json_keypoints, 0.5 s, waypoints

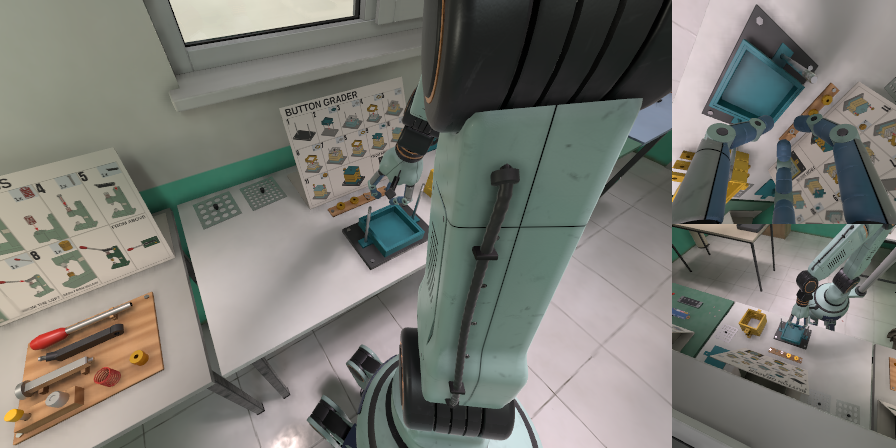R 242 -316 156, 23 -8 -97, 94 -23 24, 27, tips 0 -22 147, 19 11 147, -18 11 147. Base. Camera 26 151 631, 41 -50 -77, -77 -63 0
{"arm": {"points": [215.0, -306.6, 273.0, 219.9, -310.7, 150.9, 264.4, -321.5, 162.1], "thumb": [0.0, -22.0, 146.8], "index": [18.5, 10.7, 146.6], "middle": [-18.5, 10.5, 146.8]}, "base": [0.0, 0.0, 0.000]}

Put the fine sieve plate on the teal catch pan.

{"arm": {"points": [326.6, -287.7, 313.4, 328.2, -292.0, 191.1, 374.6, -298.2, 201.4], "thumb": [0.0, -22.3, 147.1], "index": [19.0, 11.1, 146.9], "middle": [-18.9, 10.9, 147.0]}}
